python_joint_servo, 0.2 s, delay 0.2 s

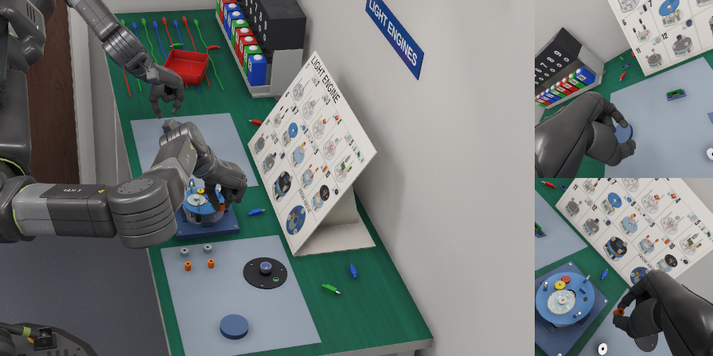R joints 128 40 -114 118 71 -58 71, 506 -104 99, 0 1 -100, 97 25 0, 1, tips 15 34 125, 16 56 126, 7 45 63, -10 42 56, -22 41 51. L joints 142 58 -124 134 70 -79 96, 442 246 112, 0 0 -100, -94 -35 0, 11, tips 15 -28 124, 15 -66 125, 6 -43 74, -10 -40 66, -21 -39 59. Torso joints 179. Base. Camera 163 -1469 1246, 24 76 -60, 97 -25 8
right.servo_j([2.231, 0.695, -1.997, 2.053, 1.236, -1.020, 1.243])
right.gripper.move(0.001)
right.move_thumb(0.015, 0.034, 0.125)
right.move_index(0.016, 0.056, 0.126)
right.move_middle(0.007, 0.045, 0.063)
right.move_ring(-0.010, 0.042, 0.056)
right.move_little(-0.022, 0.041, 0.051)
left.servo_j([2.472, 1.005, -2.165, 2.332, 1.218, -1.382, 1.677])
left.gripper.move(0.011)
left.move_thumb(0.015, -0.028, 0.124)
left.move_index(0.015, -0.066, 0.125)
left.move_middle(0.006, -0.043, 0.074)
left.move_ring(-0.010, -0.040, 0.066)
left.move_little(-0.021, -0.039, 0.059)
torso.move(0.179)
base.move(0.000, 0.000, 0.000)

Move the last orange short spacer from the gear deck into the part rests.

right.servo_j([2.114, 0.733, -2.084, 2.044, 1.020, -1.018, 1.420])
right.gripper.move(0.000)
right.move_thumb(0.016, 0.045, 0.122)
right.move_index(0.017, 0.045, 0.123)
right.move_ring(-0.011, 0.043, 0.056)
right.move_little(-0.022, 0.042, 0.051)
left.servo_j([2.480, 1.006, -2.161, 2.333, 1.225, -1.387, 1.674])
left.move_index(0.015, -0.065, 0.125)
torso.move(0.177)
